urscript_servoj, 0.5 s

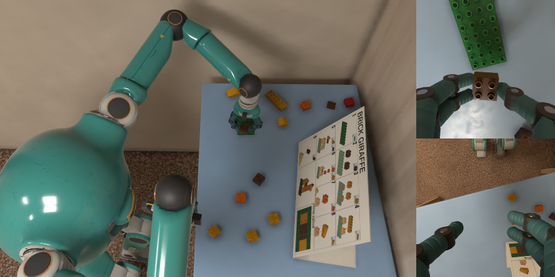R joints 128 52 -47 109 121 -116 7, 365 -75 354, 0 0 -100, 0 100 0, 55, tips 0 -37 145, 12 35 146, -12 35 146. L joints 96 103 -82 111 -81 73 24, 436 424 70, -1 0 -100, 100 -9 -1, 25, tips 0 21 145, 12 -21 146, -12 -21 146. Torso joints 385. Base. Camera 499 -334 1253, -13 50 -86, 97 22 -2
servoj([2.2347, 0.9124, -0.8233, 1.8967, 2.1094, -2.0179, 0.1194]) # right
rq_move(143) # right
set_thumb([0.000, -0.037, 0.145]) # right
set_index([0.012, 0.035, 0.146]) # right
set_middle([-0.012, 0.035, 0.146]) # right
servoj([1.6769, 1.8032, -1.4309, 1.9396, -1.4199, 1.2659, 0.4220]) # left
rq_move(204) # left
set_thumb([0.000, 0.021, 0.145]) # left
set_index([0.012, -0.021, 0.146]) # left
set_middle([-0.012, -0.021, 0.146]) # left
set_torso([0.385])
set_base([0.000, 0.000, 0.0000])

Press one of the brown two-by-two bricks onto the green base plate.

rq_move(142) # right
set_thumb([0.000, -0.038, 0.145]) # right
set_index([0.012, 0.036, 0.146]) # right
set_middle([-0.012, 0.036, 0.146]) # right
servoj([1.5697, 1.9188, -1.4658, 1.8112, -1.3568, 1.1764, 0.4942]) # left
rq_move(234) # left
set_thumb([0.000, -0.008, 0.131]) # left
set_index([0.012, 0.002, 0.137]) # left
set_middle([-0.012, 0.003, 0.136]) # left
set_base([0.000, 0.000, 0.0005])
